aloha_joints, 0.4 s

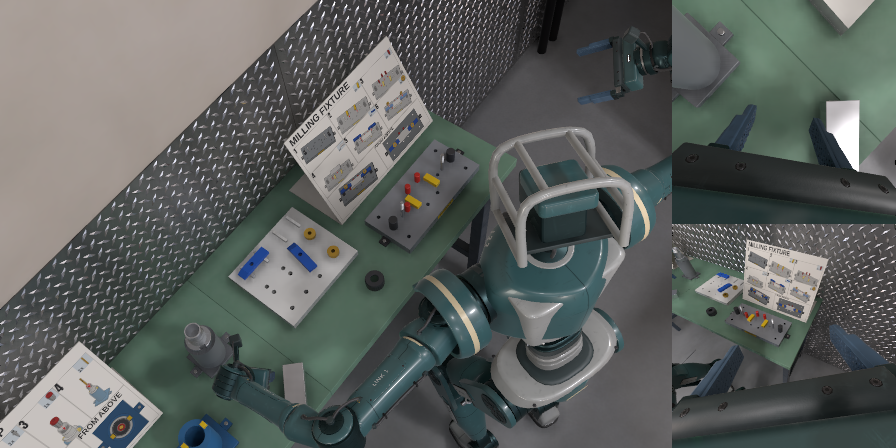R joints 4 69 58 121 -61 95 -21, 317 -352 401, 61 60 -52, 77 -60 21, 110. L joints 74 109 -96 87 -61 61 -74, 278 610 52, 28 -24 -93, -65 -76 0, 68. Torso joints 376. Base. Camera -376 571 1721, 46 -18 -87, -53 -84 -11
[1.287, 1.903, -1.680, 1.516, -1.059, 1.062, -1.295, 0.62, 0.074, 1.208, 1.012, 2.111, -1.072, 1.661, -0.358, 1.00, 0.376, 0.000, 0.000, 0.000]

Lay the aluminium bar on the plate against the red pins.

[1.246, 2.042, -1.692, 1.717, -1.094, 0.960, -1.173, 0.62, 0.074, 1.208, 1.012, 2.111, -1.071, 1.661, -0.359, 1.00, 0.376, 0.000, 0.000, 0.000]
